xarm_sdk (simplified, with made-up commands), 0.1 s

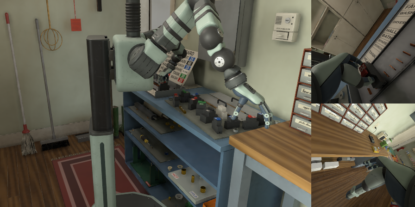R 343 -536 248, 0 0 -100, 77 -64 0, 81, tips 13 -10 103, 18 89 104, 3 90 105, -11 90 102. L 323 555 65, 5 1 -100, 97 22 5, 24, tips 14 -14 104, 13 -64 105, 5 -38 53, -9 -37 47. Base. Camera -87 -1220 566, 19 92 -33, 98 -19 1
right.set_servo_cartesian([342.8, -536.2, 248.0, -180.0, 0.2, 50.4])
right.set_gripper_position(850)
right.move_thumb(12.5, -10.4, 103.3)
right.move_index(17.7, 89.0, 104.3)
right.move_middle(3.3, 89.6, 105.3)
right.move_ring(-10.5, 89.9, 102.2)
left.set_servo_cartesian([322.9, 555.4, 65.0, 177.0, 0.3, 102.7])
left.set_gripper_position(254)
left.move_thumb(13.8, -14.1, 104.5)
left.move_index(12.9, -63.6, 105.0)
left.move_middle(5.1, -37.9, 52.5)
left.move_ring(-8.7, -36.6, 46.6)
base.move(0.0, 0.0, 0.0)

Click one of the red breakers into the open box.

right.set_servo_cartesian([343.2, -536.7, 247.6, -179.9, 0.1, 50.4])
left.set_servo_cartesian([325.7, 556.0, 54.7, 179.9, 0.5, 102.7])
left.set_gripper_position(94)
left.move_thumb(17.0, -55.2, 87.4)
left.move_index(18.6, -23.8, 87.1)
left.move_middle(5.1, -37.9, 52.4)
base.move(0.0, -0.1, 0.0)
